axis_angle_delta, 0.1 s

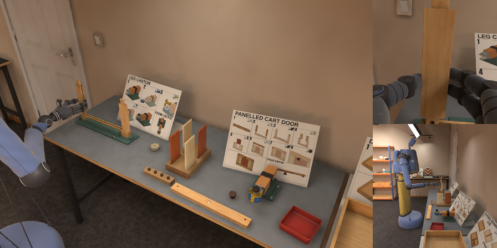R 621 242 150, 88 48 0, 48 -88 0, 38, tips 0 -31 176, 15 30 177, -15 29 177. Base. Camera 320 -1587 1101, 42 73 -54, 86 -51 -2

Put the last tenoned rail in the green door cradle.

position: -0.1 0.1 -0.5; gripper: 2.3; thumb: 0.0 2.2 -0.8; index: 0.0 -1.7 -0.5; middle: 0.0 -1.7 -0.5
base: 0.0 0.0 0.0
